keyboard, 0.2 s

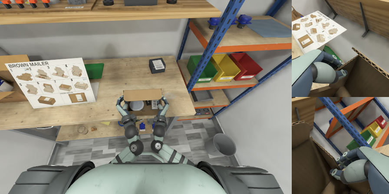R 79 535 354, -45 -12 88, 89 -10 44, 8, tips 17 33 104, 21 54 107, 4 54 108, -9 49 101. L -117 503 334, 26 -3 96, 96 6 -26, 0, tips 13 -42 103, 17 -53 104, 3 -53 104, -10 -52 102. Base. Head 0 56. Camera 1544, 0 83 56, 100 0 0

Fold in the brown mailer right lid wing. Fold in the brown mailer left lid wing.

R> d4 r5 s8 z19 thumb -3 -11 1 index -2 5 -1 middle 0 7 -1 ring -1 9 1 L> a5 f2 s3 e1 thumb 0 -1 0 middle 0 -1 1 ring 0 2 -1
